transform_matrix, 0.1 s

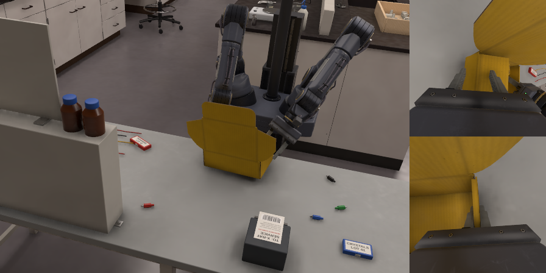R 521 -117 27, 49 4 -87, -9 -99 -10, 9. L 539 104 116, 47 -42 -77, -7 -89 45, 55. Base. Camera 1730 268 893, -80 -28 -53, -36 93 5
right matrix: 0.866 -0.087 0.492 0.521 -0.125 -0.991 0.045 -0.117 0.484 -0.100 -0.870 0.027; gripper: 0.009
left matrix: 0.880 -0.071 0.471 0.539 0.155 -0.892 -0.424 0.104 0.450 0.446 -0.774 0.116; gripper: 0.055
base: 0.000 0.000 0.000

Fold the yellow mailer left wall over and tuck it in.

right matrix: 0.864 -0.078 0.497 0.522 -0.072 -0.997 -0.030 -0.112 0.498 -0.010 -0.867 0.027; gripper: 0.000
left matrix: 0.878 -0.072 0.473 0.537 0.094 -0.943 -0.319 0.091 0.469 0.325 -0.821 0.086; gripper: 0.065
